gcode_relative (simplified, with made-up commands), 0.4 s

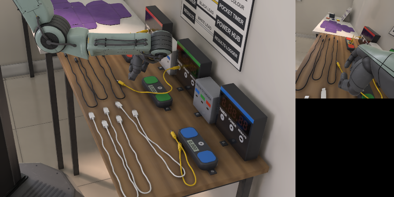R 402 278 882, -34 -11 -93, -41 91 4, 7, tips 22 37 129, 24 75 130, 8 52 90, -13 48 80. Base. Camera 1005 -902 1702, -34 75 -57, 90 43 4

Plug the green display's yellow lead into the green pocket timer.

G91 G1 X-6.1 Y29.2 Z-28.1 A2.2 B-3.4 C31.7 S7.5
